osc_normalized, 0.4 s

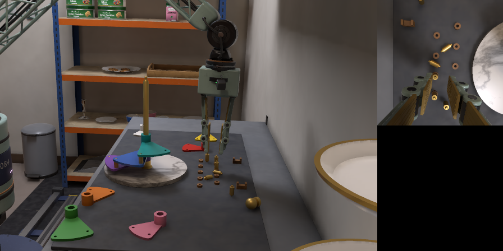R 898 -179 875, -3 -3 -100, -99 11 2, 32. Base. Camera 853 -1413 1293, -3 96 -28, 100 4 3

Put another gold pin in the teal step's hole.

[0.042, -0.005, -0.041, 0.037, 0.002, -0.004, 0.67, 0.000, 0.000, 0.000]
